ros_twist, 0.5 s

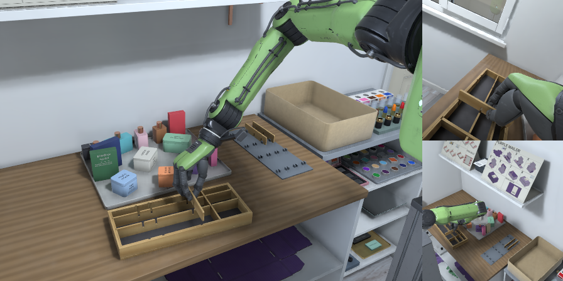R 338 -431 70, 7 21 -97, 99 8 9, 0, tips 15 39 123, 21 54 126, 4 53 124, -10 40 66. Base. Camera 605 319 662, -34 -81 -48, -93 38 2

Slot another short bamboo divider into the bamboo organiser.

twist: {linear: {x: 0.002, y: 0.001, z: 0.002}, angular: {x: 0.01, y: 0.01, z: 0.00}}
gripper: {position: 0.000}
thumb: {thumb_x: 0.000, thumb_y: 0.000, thumb_z: 0.000}
index: {index_x: 0.000, index_y: 0.000, index_z: 0.000}
middle: {middle_x: 0.000, middle_y: 0.000, middle_z: 0.000}
ring: {ring_x: 0.000, ring_y: 0.000, ring_z: 0.000}
cmd_vel: {linear: {x: 0.000, y: 0.000}, angular: {z: 0.000}}
